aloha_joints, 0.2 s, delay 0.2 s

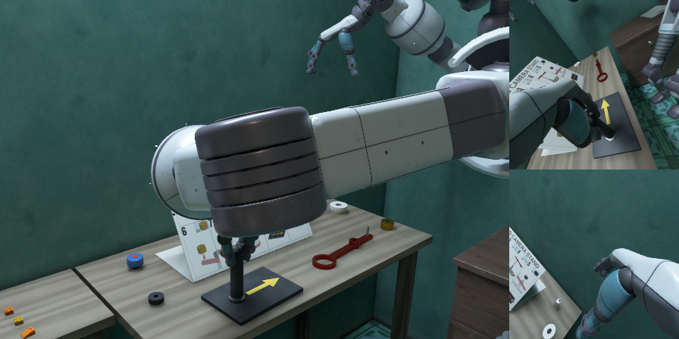R joints 81 72 -25 124 -106 96 -140, 592 -382 468, 0 0 -100, 100 0 0, 119, tips 21 -14 152, 34 130 154, 9 130 155. L joints 110 70 -106 115 115 -52 -63, 542 251 128, 0 0 -100, 6 100 0, 20, tips 22 -38 153, 34 -79 155, 9 -79 154. Torso joints 476. Camera 33 1043 627, 48 -82 -31, -86 -51 1
[1.925, 1.220, -1.849, 2.013, 2.002, -0.900, -1.101, 0.17, 0.022, -0.038, 0.153, 0.034, -0.079, 0.155, 0.009, -0.079, 0.154, 1.415, 1.261, -0.440, 2.169, -1.845, 1.681, -2.435, 1.00, 0.021, -0.014, 0.152, 0.034, 0.130, 0.154, 0.009, 0.130, 0.155, 0.476]

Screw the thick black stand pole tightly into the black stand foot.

[1.919, 1.000, -1.821, 1.843, 2.101, -1.419, -1.823, 0.05, 0.023, -0.054, 0.148, 0.032, -0.068, 0.152, 0.009, -0.072, 0.151, 1.412, 1.263, -0.440, 2.171, -1.845, 1.679, -2.434, 1.00, 0.021, -0.014, 0.152, 0.034, 0.130, 0.154, 0.008, 0.130, 0.155, 0.477]
